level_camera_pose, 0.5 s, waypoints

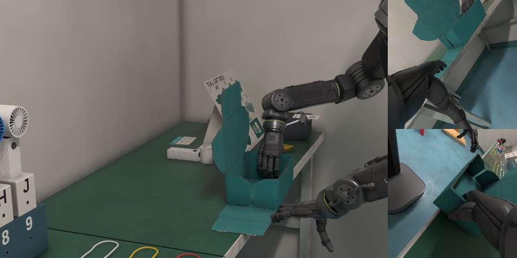R 226 545 1681, 6 98 18, -28 19 -94, 1, tips 12 44 103, 17 57 103, 3 58 103, -10 60 102, -23 63 92. L 235 562 1269, -13 98 17, 66 21 -72, 81, tips 12 31 89, 17 -110 90, 3 -111 91, -11 -111 88, -26 -105 70. Base. Camera 1369, 0 24 97, 100 1 0
R557636670506598518472519406001t500500500i500500500m500500500r500500500l500500500 L559641567487598517566521428081t500500500i500500500m500500500r500500500l500500500 B500500500

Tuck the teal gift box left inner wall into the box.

R557639669506598519472520406000t507536475i500488497m500499500 L550652569485597517565522428080i500501501
